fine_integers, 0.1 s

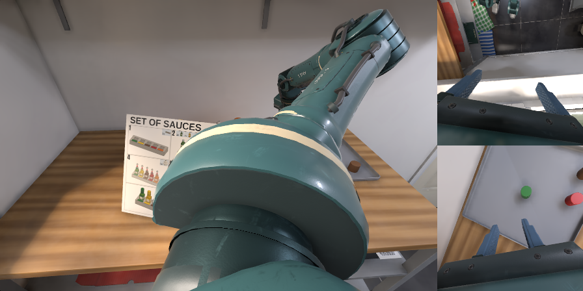R -50 -817 1007, -18 -36 -91, -81 59 -7, 46. L 459 189 1254, 0 0 -100, 0 100 0, 110. Base. Head -76 36. Camera 51 -85 1398, 20 -78 -59, -97 -25 0
-5005,-81713,100689,12426,-24901,3545,4634,45909,18882,125413,-16,-31406,60,11000,0,0,0,-13223,6326

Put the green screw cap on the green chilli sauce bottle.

-10065,-83244,98661,13430,-23811,3922,4634,45901,18872,125399,-19,-31411,49,11000,3,0,0,-13221,6326
